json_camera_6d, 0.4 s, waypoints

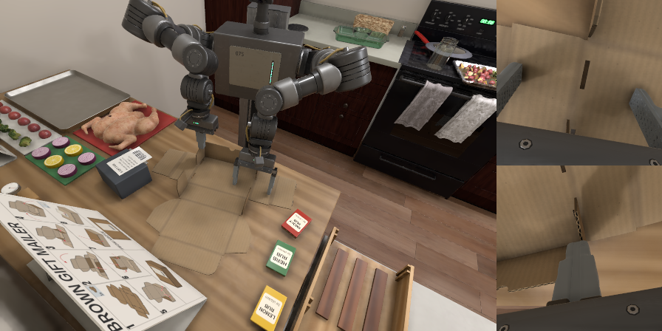R -163 -73 850, -7 71 70, -95 -26 17, 0. L 13 67 814, -15 87 46, -95 -26 17, 109. Base. Camera 642, 6 -70 -71
{"right": {"position": [-0.163, -0.073, 0.850], "rotation": [-0.302, 0.654, -0.694, -0.951, -0.260, 0.168], "gripper": 0.000}, "left": {"position": [0.013, 0.067, 0.814], "rotation": [-0.262, 0.412, -0.873, -0.952, -0.256, 0.166], "gripper": 0.109}, "base": [0.000, 0.000, 0.000]}

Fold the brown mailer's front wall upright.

{"right": {"position": [-0.166, -0.059, 0.851], "rotation": [-0.306, 0.662, -0.684, -0.950, -0.261, 0.171], "gripper": 0.000}, "left": {"position": [0.014, 0.077, 0.825], "rotation": [-0.243, 0.385, -0.890, -0.958, -0.240, 0.158], "gripper": 0.109}, "base": [0.000, 0.000, 0.000]}
